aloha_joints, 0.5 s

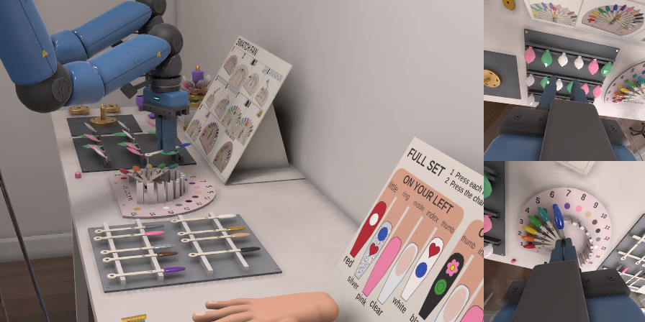R joints -37 17 87 0 -104 6, 446 61 96, 0 -1 -100, 51 -86 0, 7. L joints 22 13 100 0 -112 -22, 472 376 134, 0 0 -100, 0 -100 0, 31. Torso joints 758. Base. Camera 148 -1572 594, 26 92 -31, 96 -27 1
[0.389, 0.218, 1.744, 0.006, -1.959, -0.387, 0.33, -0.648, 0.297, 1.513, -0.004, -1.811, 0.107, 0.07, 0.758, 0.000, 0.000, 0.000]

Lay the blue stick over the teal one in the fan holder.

[0.390, 0.219, 1.743, 0.007, -1.959, -0.388, 0.33, -0.669, 0.315, 1.478, -0.005, -1.796, 0.110, 0.00, 0.758, 0.000, 0.000, 0.000]
